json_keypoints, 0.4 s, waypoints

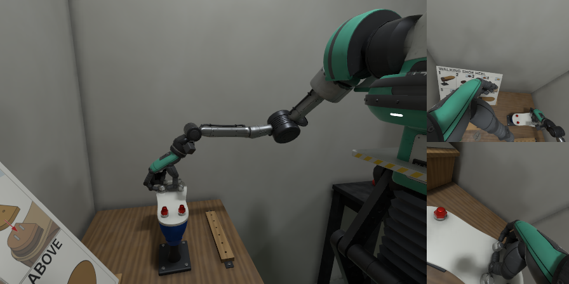R 529 -385 167, -2 -1 -100, 100 -2 -2, 13, tips 18 27 107, 17 67 107, 7 43 74, -10 40 65, -21 38 58. L 498 30 646, -4 -73 -68, -93 -22 29, 96, tips 15 12 123, 21 -106 124, 4 -106 125, -13 -107 122, -28 -104 102. Base. Camera 514 262 494, -23 -94 -24, -97 23 2
{"right": {"points": [531.1, -383.9, 287.4, 512.3, -384.9, 167.7, 545.4, -385.6, 167.1], "thumb": [17.6, 27.1, 106.8], "index": [17.3, 67.0, 107.5], "middle": [6.7, 43.5, 73.7], "ring": [-10.0, 39.6, 65.0], "little": [-21.2, 38.1, 57.8]}, "left": {"points": [502.2, 118.0, 727.5, 443.9, 17.0, 663.0, 551.7, 43.1, 629.0], "thumb": [15.0, 12.0, 123.1], "index": [21.1, -105.6, 124.2], "middle": [3.9, -106.2, 125.3], "ring": [-12.6, -106.9, 121.5], "little": [-28.1, -104.4, 102.2]}, "base": [0.0, 0.0, 0.000]}

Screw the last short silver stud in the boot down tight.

{"right": {"points": [531.8, -384.6, 289.4, 519.6, -396.5, 169.6, 542.1, -374.9, 169.2], "thumb": [17.6, 29.4, 105.7], "index": [17.3, 65.0, 107.5], "middle": [6.7, 43.5, 73.8], "ring": [-10.0, 39.7, 65.2], "little": [-21.2, 38.5, 58.7]}, "left": {"points": [503.1, 117.6, 727.1, 444.8, 16.6, 662.5, 552.5, 42.9, 628.4]}, "base": [0.4, -0.1, 0.000]}
